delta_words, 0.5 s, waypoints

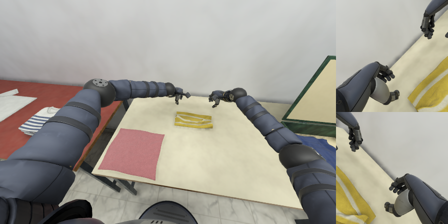R 301 497 580, -4 98 20, -14 -20 97, 35, tips 15 22 124, 21 72 125, 4 73 125, -12 74 121, -27 75 110. L 76 498 611, 10 98 17, -41 20 -89, 36, tips 15 -22 124, 21 -73 125, 4 -73 125, -13 -74 122, -28 -75 109. Base. Head 10 45. Camera 615, 0 71 71, 100 0 0

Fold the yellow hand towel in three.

R left 12 down 24 near 30 tipnear 2 cw 5 tipleft 3 close 9t500503500i500496500m500495500r500495500l500495500 L right 4 down 23 near 35 tipnear 2 ccw 5 tipright 2 close 10t500497500i500505500m500505500r500505500l500505500
